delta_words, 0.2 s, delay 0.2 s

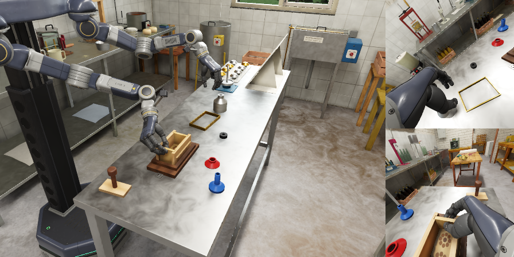R -95 594 811, 60 72 -35, -48 -3 -88, 6, tips 15 35 124, 24 55 125, 6 57 125, -10 43 56, -22 42 51. L 88 499 1196, -4 100 -8, -84 1 54, 33, tips 15 -23 124, 24 -71 125, 6 -71 125, -10 -40 66, -21 -39 59. Base. Camera 669, 1 53 85, 100 -1 0

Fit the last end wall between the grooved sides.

R near 1 tipaway 0 open 9t500495500i500505500m500505500r500500500l500500500 L left 15 down 56 near 43 tipaway 0 open 63t500534499i500467499m500467500r500500500l500500499 B500500500
